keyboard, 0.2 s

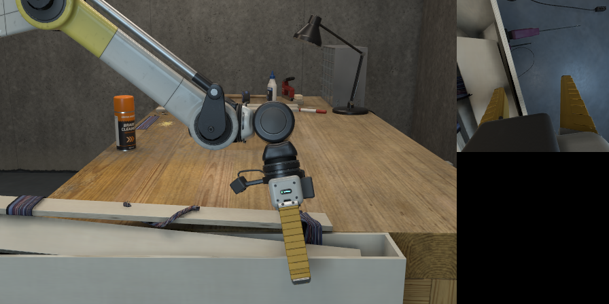R 118 398 729, 15 94 -31, -9 -30 -95, 111. Camera 478, 0 24 97, 100 0 0

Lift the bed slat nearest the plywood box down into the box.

> d1 f12 w1 x1
